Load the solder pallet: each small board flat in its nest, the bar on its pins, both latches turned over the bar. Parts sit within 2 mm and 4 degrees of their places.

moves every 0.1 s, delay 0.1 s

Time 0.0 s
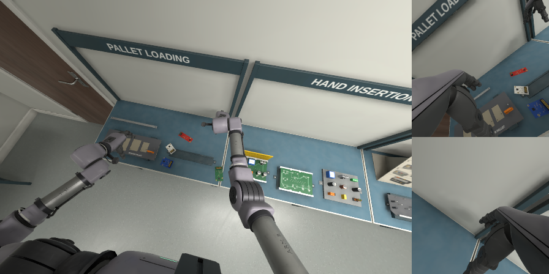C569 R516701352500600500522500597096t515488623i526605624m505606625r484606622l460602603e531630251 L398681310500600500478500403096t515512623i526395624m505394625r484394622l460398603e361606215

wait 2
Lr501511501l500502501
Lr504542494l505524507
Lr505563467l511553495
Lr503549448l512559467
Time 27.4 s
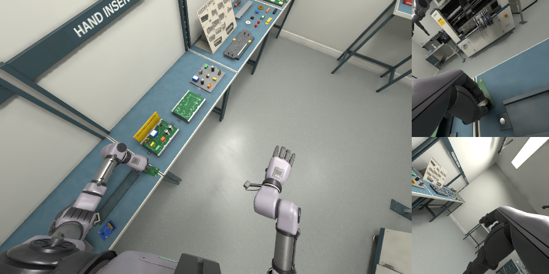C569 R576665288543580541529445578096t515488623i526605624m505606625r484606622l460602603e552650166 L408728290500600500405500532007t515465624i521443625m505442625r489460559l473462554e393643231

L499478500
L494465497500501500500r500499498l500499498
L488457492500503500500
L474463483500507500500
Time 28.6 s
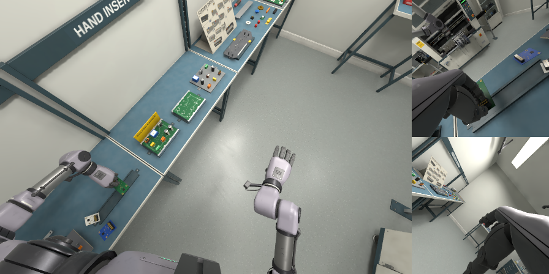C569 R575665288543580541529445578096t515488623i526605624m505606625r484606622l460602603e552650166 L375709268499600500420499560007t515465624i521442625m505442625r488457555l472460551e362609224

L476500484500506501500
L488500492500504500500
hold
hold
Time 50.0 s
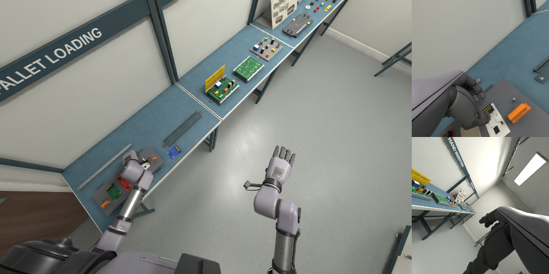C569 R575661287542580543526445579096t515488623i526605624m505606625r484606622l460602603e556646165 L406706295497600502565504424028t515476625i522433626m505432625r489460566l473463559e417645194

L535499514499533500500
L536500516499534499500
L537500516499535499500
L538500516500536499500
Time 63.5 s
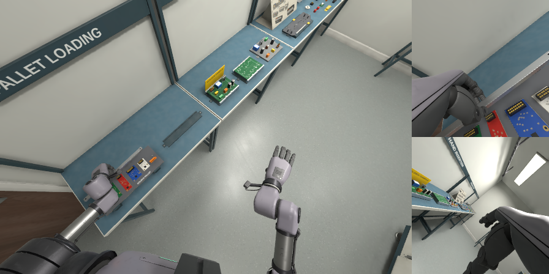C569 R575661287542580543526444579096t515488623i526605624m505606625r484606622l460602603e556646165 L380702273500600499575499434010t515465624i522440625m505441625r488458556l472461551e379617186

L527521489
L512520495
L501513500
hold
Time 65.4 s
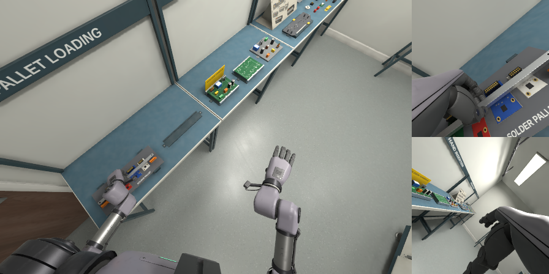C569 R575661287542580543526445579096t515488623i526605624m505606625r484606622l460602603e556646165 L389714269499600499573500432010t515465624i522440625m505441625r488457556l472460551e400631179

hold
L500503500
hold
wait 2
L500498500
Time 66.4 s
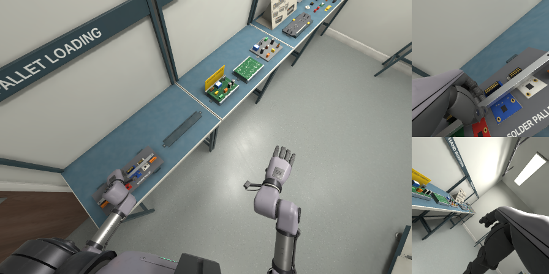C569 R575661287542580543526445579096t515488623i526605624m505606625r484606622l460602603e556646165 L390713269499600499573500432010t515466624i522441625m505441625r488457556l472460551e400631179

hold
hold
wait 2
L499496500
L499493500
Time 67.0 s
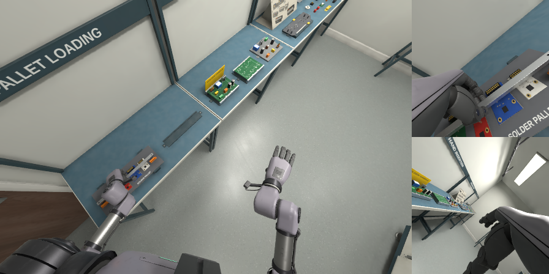C569 R575661287542580543526445579096t515488623i526605624m505606625r484606622l460602603e556646165 L390712270499600499573500432010t515466624i522441625m505441625r488457556l472460551e399630179

L499492500
L501493500
L501495500
L500498500
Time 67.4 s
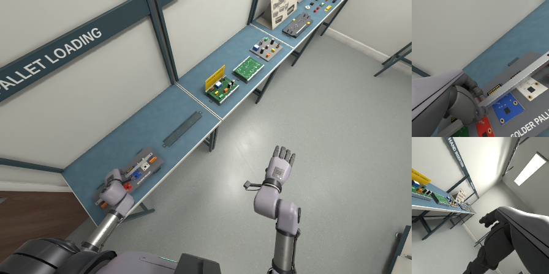C569 R575661287542580543526445579096t515488623i526605624m505606625r484606622l460602603e556646165 L389709269499600499573500432010t515466624i522441625m505441625r488457556l472460551e397628178

hold
hold
hold
L499502499500501499500
L498506498
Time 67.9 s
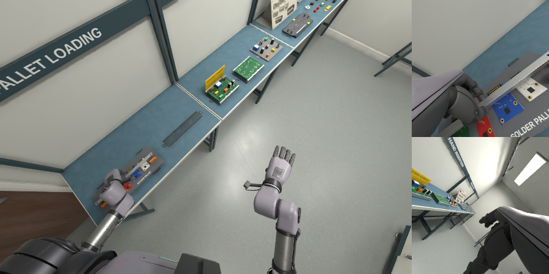C569 R575661287542580543526445579096t515488623i526605624m505606625r484606622l460602603e556646165 L389709269499600499573500432010t515466624i522441625m505441625r488457556l472460551e397628178

L498507498500501498500
L499506499
L499504500
L500504500
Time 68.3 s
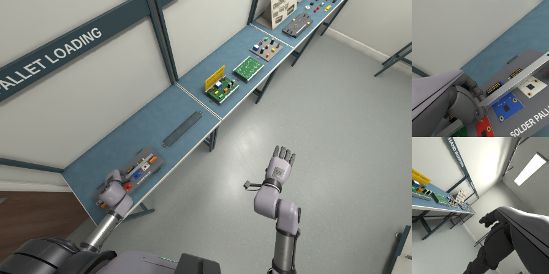C569 R575661287542580543526445579096t515488623i526605624m505606625r484606622l460602603e556646165 L389712269502600499572498431010t515466624i522441625m505441625r488457556l472460551e396628178

L500504500
L500505500
L500506500
L501506500
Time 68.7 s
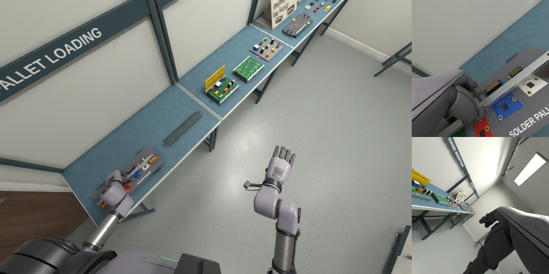C569 R575661287542580543526445579096t515488623i526605624m505606625r484606622l460602603e556646165 L389714269502600499572498431010t515466624i522441625m505441625r488457556l472460551e398629178

hold
L500505499t504469486i499516493
hold
hold
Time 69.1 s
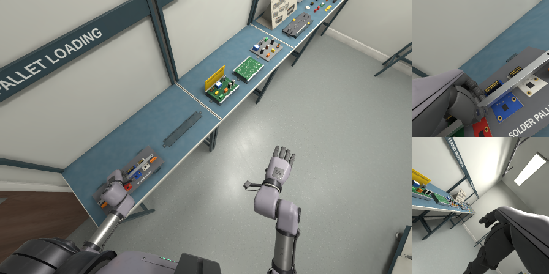C569 R575661287542580543526445579096t515488623i526605624m505606625r484606622l460602603e556646165 L389714269501600500572499431009t515466624i522441625m505442624r488457556l472460551e398630179

hold
L500501499
L500498500
L500496502500500500500
L500495503501501501500
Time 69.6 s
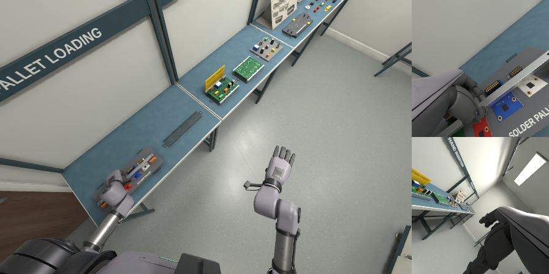C569 R575661287542580543526445579096t515488623i526605624m505606625r484606622l460602603e556646165 L389714269502600499572499431010t515466624i522441625m505441624r488457556l472460551e398629179

L500495503
hold
hold
hold
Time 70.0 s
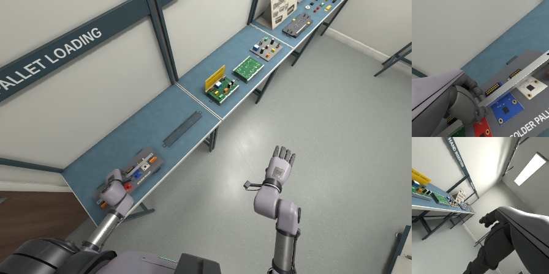C569 R575660287542580543526444579096t515488623i526605624m505606625r484606622l460602603e556646165 L389712270501600500572500430010t515466624i522441625m505441625r488457556l472460551e397629179

hold
L501501499
L501502499500499500500
L501502499
L500502500
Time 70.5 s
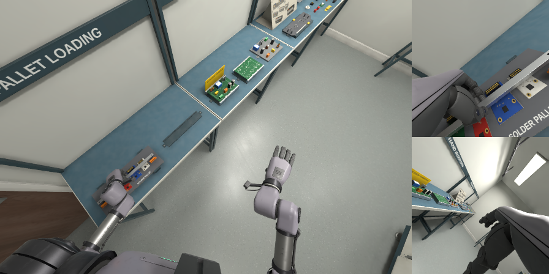C569 R575661287542580543526445579096t515488623i526605624m505606625r484606622l460602603e556646165 L389713270501600500572500431010t515466624i522441625m505441625r488457556l472460551e398630179

L500502500
L500503500
L500504500
L499505500
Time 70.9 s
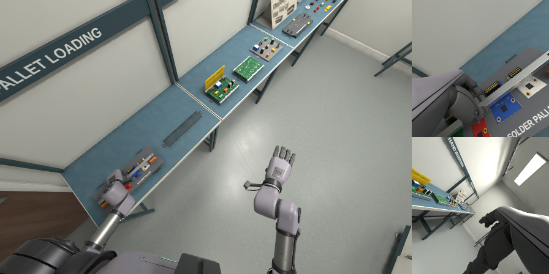C569 R575661287542580543526445579096t515488623i526605624m505606625r484606622l460602603e556646165 L389714270501600500572500431010t515466624i522441625m505441625r488457556l472460551e399630179

L500505500
L500505500
hold
L500501500
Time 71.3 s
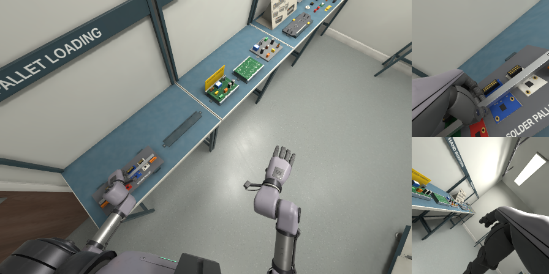C569 R575661287542580543526445579096t515488623i526605624m505606625r484606622l460602603e556646165 L389716270500600500572500431010t515466624i522441625m505441625r488457556l472460551e400631179

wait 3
L500501500t502483494i499508497m500509496
Lt500501500i500501500m500501500
Li500499500m500499500
L501500499
Lt500499500i500499500m500499500
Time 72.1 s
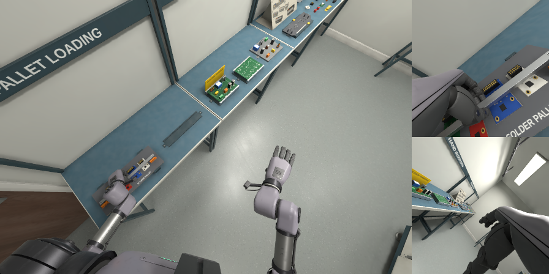C569 R575661287542580543526444579096t515488623i526605624m505606625r484606622l460602603e556646165 L389717270501600500572500431013t515468624i522439625m505440625r488457556l472460551e400631179

L502500499t500501500i500499500m500499500
L502500499t500504500i500497500m500497500
Li500496499m500497499
Lm500497499
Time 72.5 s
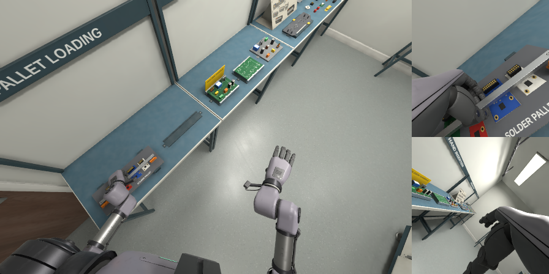C569 R575661287542580543526445579096t515488623i526605624m505606625r484606622l460602603e556646165 L390717269501600500572500431020t515471624i522436625m505436625r488457556l472460551e401631179

Lt500500499m500499500
L500498501t500502500i500496501m500498501r500501502l500501502
L501488501i500495501r500501505l500501504
L504478504i500495501m500498500r500501505l500501504
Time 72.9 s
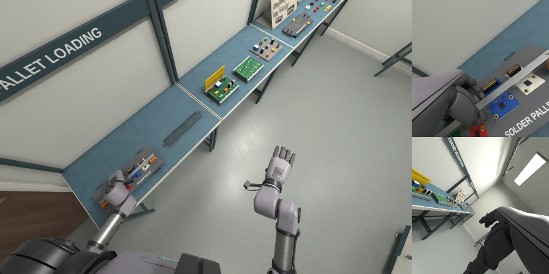C569 R575661287542580543526445579096t515488623i526605624m505606625r484606622l460602603e556646165 L390716269501600500572500431023t515472624i522434625m505434625r488458557l472461552e401631179

L514472513r500501506l500501505
L526473523500499500500i500501500m500499500r500501505l500501504
L537482532i500503500r500501504l500501503
L542493536500498500500
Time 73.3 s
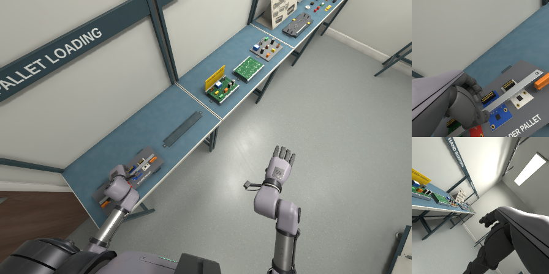C569 R575661287542580543526444579096t515488623i526605624m505606625r484606622l460602603e556646165 L399705278501600501573500431026t515474624i522431625m505433625r489460565l473462558e406636182

L543499538l500500501
L543501538499498500500
L541505536
L538512532500499500500
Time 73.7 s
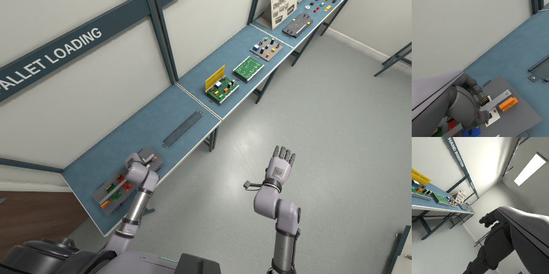C569 R575661287542580543526444579096t515488623i526605624m505606625r484606622l460602603e556646165 L414705292501600500575499433026t515474624i522433625m505433625r489460566l473462559e424646192

L526519521
L512522510
L502515502
hold
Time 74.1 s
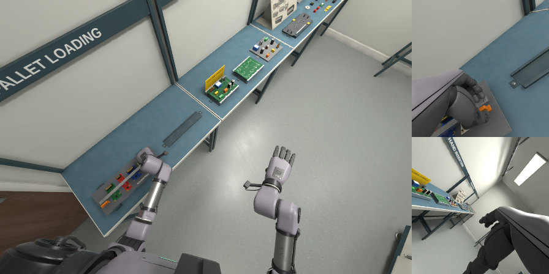C569 R575661287542580543526444579096t515488623i526605624m505606625r484606622l460602603e556646165 L423712299500600500575499434026t515474624i522433625m505433625r489460566l473462559e437650202

hold
hold
L496500502500497500500
L493500505500494501500
L491500508500491501500
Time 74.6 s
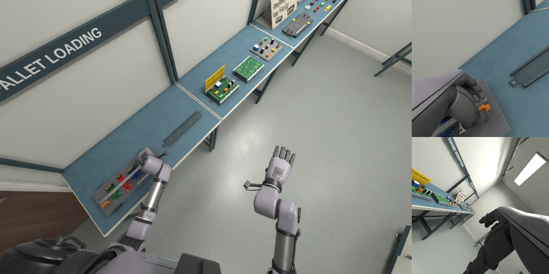C569 R575661287542580543526445579096t515488623i526605624m505606625r484606622l460602603e556646165 L422713300501600500576499435026t515474624i522433625m505433625r489460566l473462559e437650203

L490500508500488500500
L488500507500486500500
L486499506500485500500t500498500
L486499503500485500500t500497500
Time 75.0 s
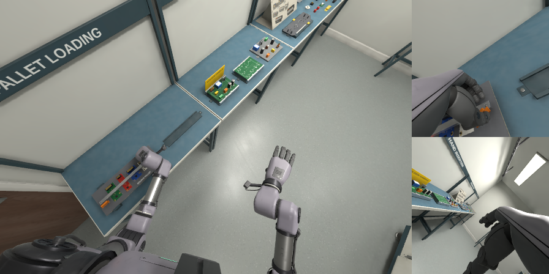C569 R575661287542580543526444579096t515488623i526605624m505606625r484606622l460602603e556646165 L418713302500600500585500447028t515476624i522433625m505433625r489460566l473462559e436651208

L486500501500487500500
L487500497500490501500t500496500
L488500495500493501500
L490500493
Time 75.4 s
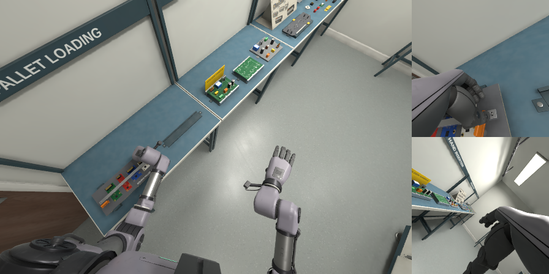C569 R575661287542580543526444579096t515488623i526605624m505606625r484606622l460602603e556646165 L412712302500600500594500465026t515474625i522433625m505433625r489460566l473462559e433651212

L490500492499499500500
L489500491499500500500t498496499
L489501491t496494498
L491501492t494492498
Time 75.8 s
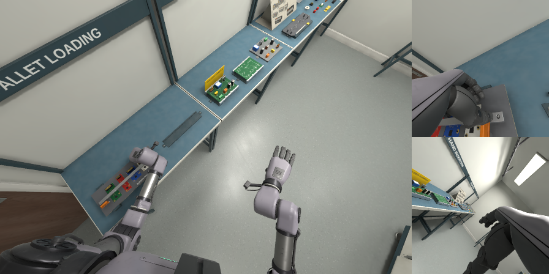C569 R576660287542580543526444579096t515488623i526605624m505606625r484606622l460602603e556646165 L410712301501600501595500467030t521478626i522433625m505433625r489460566l473462559e431651211

Lt493490498
Lt492488498
L495501494t490487497
Lt489486497
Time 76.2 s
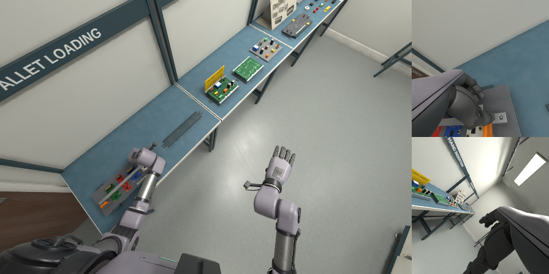C569 R576660287542580543526444579096t515488623i526605624m505606625r484606622l460602603e556646165 L409712300501600501595499468032t523480625i522433625m505433625r489460566l473462559e429651210

Lt489485496
Lt488484496
Lt487484496
Lt486483495
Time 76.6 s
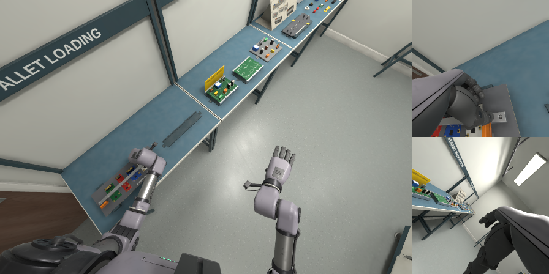C569 R576660287542580543526444579096t515488623i526605624m505606625r484606622l460602603e556646165 L409712300501600501595499468030t521478625i522433625m505433625r489460566l473462559e430651210

Lt486482495
L494501494
L497501498t487481495
L501499502
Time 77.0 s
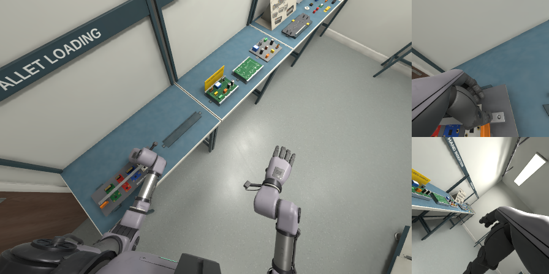C568 R576660287542580543526444579096t515488623i526605624m505606625r484606622l460602603e556646165 L410712301501600501595499468029t518477625i522433625m505433625r489460566l473462559e430651211

L502491503t489481495
L499482502499503501500t492483495
L487479497499509501500t495488496
L474482490499516500500t500501500
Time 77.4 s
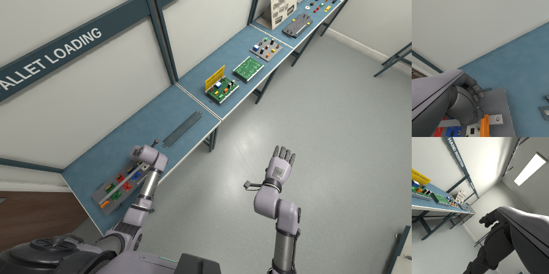C569 R575661287542580543526444579096t515488623i526605624m505606625r484606622l460602603e556646165 L410708302500600500594500466013t508460621i522433625m505433625r489460566l473462559e432651212

L462490486500522500500t506512503
L454496485501527500500t507513504
L451500483500529500500t505510502
L453500483500528500500t502505501
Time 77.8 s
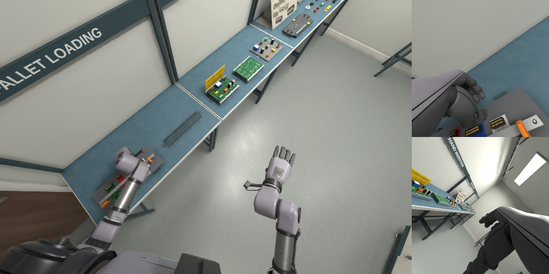C569 R575661287541580543526445579096t515488623i526605624m505606625r484606622l460602603e556646165 L395704296500600500578500438023t514471624i522433625m505433625r489460566l473462559e411645201

L459499486500525500500
L466499489500520500500
L476500492500514500500
L484500494500509500500
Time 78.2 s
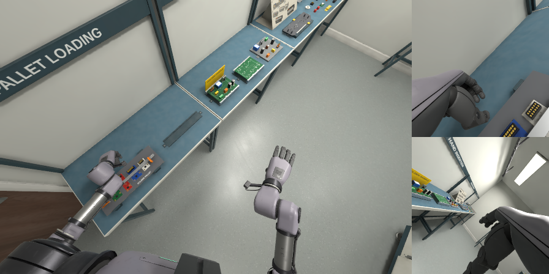C569 R575661287541580543526445579096t515488623i526605624m505606625r484606622l460602603e556646165 L379704291500600500554500416026t515474624i522433625m505433625r489460566l473462559e384626195

L492500497501505499500
hold
L500501500500500500500
hold
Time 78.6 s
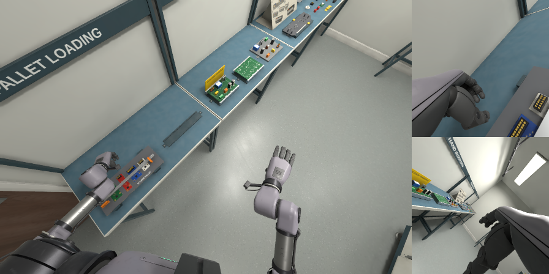C569 R575661287542580543526445579096t515488623i526605624m505606625r484606622l460602603e556646165 L376704289501600500548500412026t515474624i522433625m505433625r489460566l473462559e377619195

hold
B500500501
B498497509
B495493525
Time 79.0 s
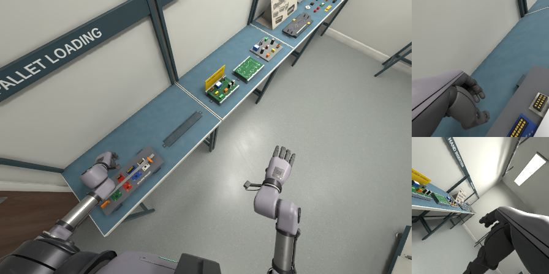C569 R575661287542580543526445579096t515488623i526605624m505606625r484606622l460602603e556646165 L376704289500600500548500413026t515474624i522433625m505433625r489460566l473462559e378620195

B492488543
B489484558
B488482567
B487481569
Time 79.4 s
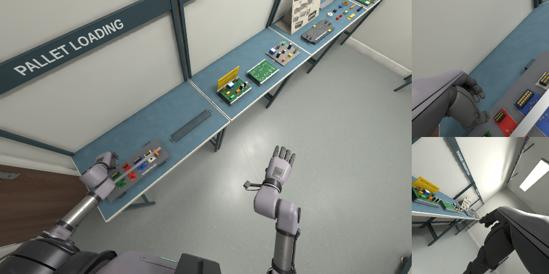C569 R575660286542580542527444579096t515488623i526605624m505606625r484606622l460602603e553645163 L375704289500600500548500412026t515474624i522433625m505433625r489460566l473462559e376619198

B488482566
B489484558
B491488545
B494492529
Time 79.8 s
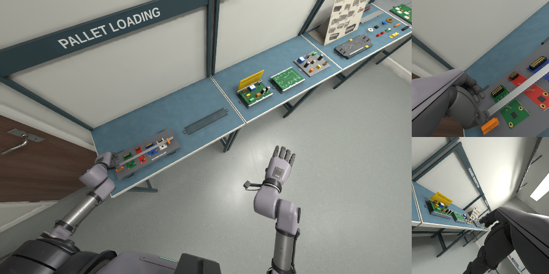C569 R580662286542580542527445579096t515488623i526605624m505606625r484606622l460602603e558647164 L380706290500600500548500412026t515474624i522433625m505433625r489460566l473462559e381621198

hold
L500499501
hold
hold
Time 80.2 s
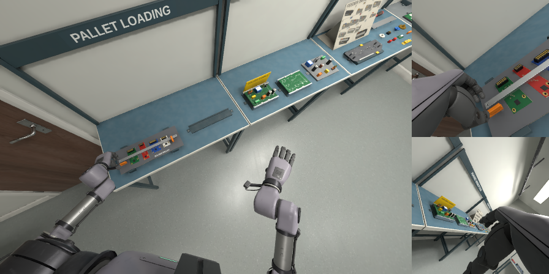C568 R575661289543580541529444578096t515488623i526605624m505606625r484606622l460602603e551646167 L376704298500600500545500411026t515474624i522433625m505433625r489460566l473462559e374620203

hold
hold
L500509500
L499517499
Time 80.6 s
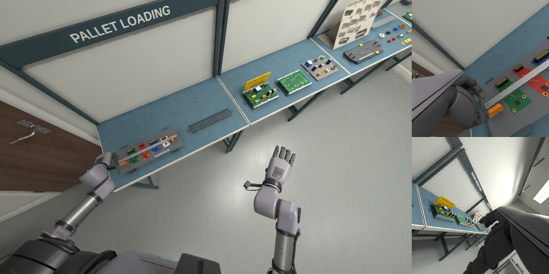C568 R575661289543580541529445578096t515488623i526605624m505606625r484606622l460602603e551646167 L375705298500600500545500411026t515474624i522433625m505433625r489460566l473462559e374620203

L500521499
L499518499
L499512499
hold
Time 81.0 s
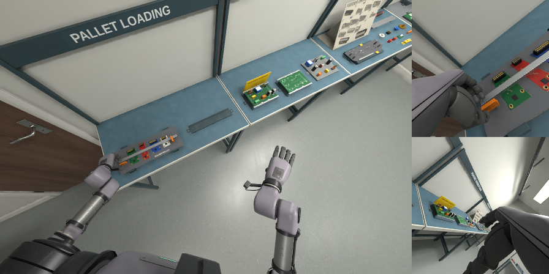C568 R575661289543580541529444578096t515488623i526605624m505606625r484606622l460602603e551646167 L375712297500600500545500411026t515474624i522433625m505433625r489460566l473462559e380626203

L500500500
hold
L500500501
L498500504500503500500
L495499508500506500500
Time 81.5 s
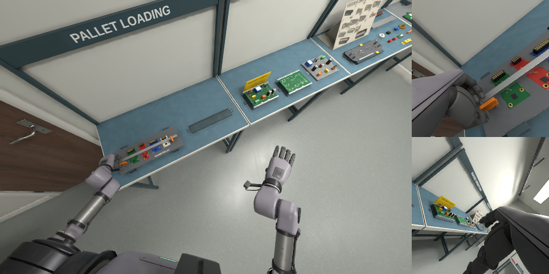C568 R575661289543580541529445578096t515488623i526605624m505606625r484606622l460602603e551646167 L375713298500600500545500411026t515474624i522433625m505433625r489460566l473462559e381627203

L494499510500509500500
L495499511500511500500t500499500
L497499513500514500500t500498500
L498499515500515500500
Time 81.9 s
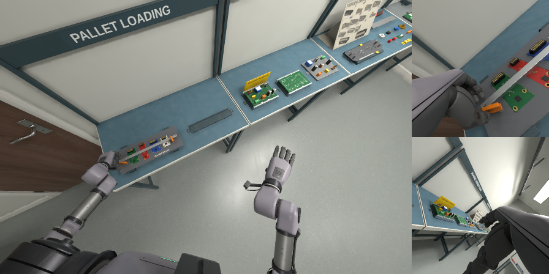C568 R575661289543580541529445578096t515488623i526605624m505606625r484606622l460602603e551646167 L373713302500600500530500404028t515476625i522433625m505433625r489460566l473462559e378626207

L501499515500514500500t500497500
L504500514500513500500t500496500
L506500512500510500500
L507500510501507500500t501496499
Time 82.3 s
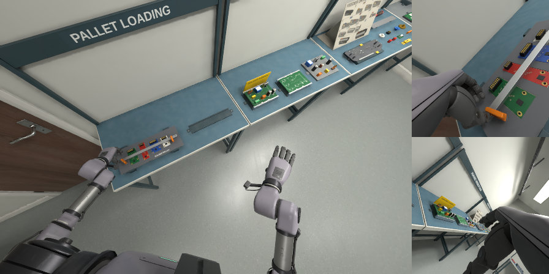C568 R575661289543580541529445578096t515488623i526605624m505606625r484606622l460602603e551646167 L374713307500600499513500401027t514475625i522433625m505433625r489460566l473462559e377626211

L509500508500504500500
L510500507
L511500508
L512500508t505494499
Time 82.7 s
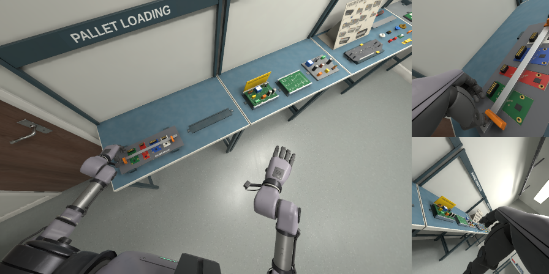C568 R574661289543580541529445578096t515488623i526605624m505606625r484606622l460602603e551646167 L376713310499600499508499400029t510477624i522433625m505433625r489460566l473462559e379628213

Lt508492499
L508499505t511490499
L507499504t513488499
Lt514487499
Lt515486498
